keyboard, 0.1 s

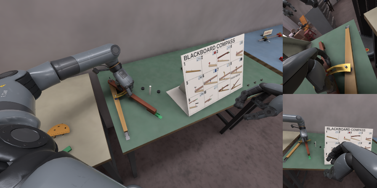R 308 327 224, -50 87 -4, -8 0 100, 25, tips 16 26 124, 25 67 125, 6 68 125, -13 40 66. L -89 538 482, -2 100 5, -80 -4 59, 17, tips 17 -23 107, 26 -68 109, 6 -44 70, -13 -41 61. Base. Head 25 49. Camera 569, 0 75 66, 100 0 0

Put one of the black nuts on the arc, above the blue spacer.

R> x1 L> ring 0 0 1
